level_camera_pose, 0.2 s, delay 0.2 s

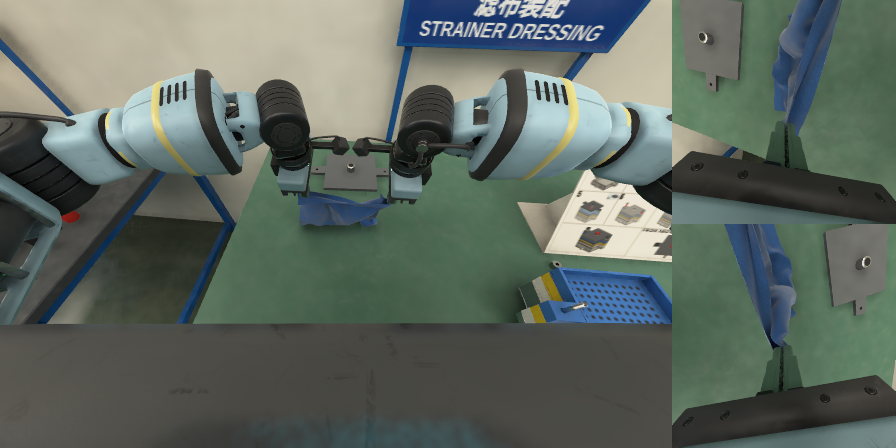R 127 374 342, 1 97 23, 9 -23 97, 2. L -72 375 361, 2 97 23, -8 23 -97, 2. Base. Head 0 54. Camera 569, 0 81 58, 100 0 0
R532594335501597523509477597002 L482594340502597523492523403002 B500500500 E500500

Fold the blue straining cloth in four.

R531601327502598522509478597003 L481602332502597522492522403002
